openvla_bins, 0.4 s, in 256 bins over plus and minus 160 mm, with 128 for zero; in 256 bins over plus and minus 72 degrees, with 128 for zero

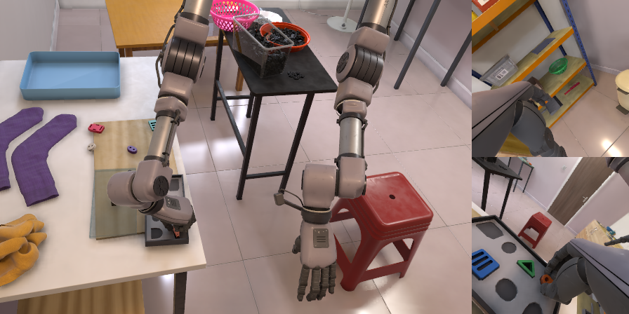R -156 179 1060, -9 71 70, 95 -16 28, 14, tips 15 32 125, 22 62 125, 5 60 125, -12 41 61, -27 39 56. L 148 264 928, -12 71 69, -8 -70 71, 96, tips 15 12 123, 26 -105 124, 5 -106 125, -16 -106 122, -40 -102 103. Base. Camera 916, 12 -71 -69

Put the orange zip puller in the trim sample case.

128 128 128 128 128 128 44 128 124 129 128 130 128 128 130 129 128 128 128 128 128 128 128 128 128 128 128 128 255 128 128 128 128 128 128 128 128 128 128 128 128 128 128 128 128 128 128
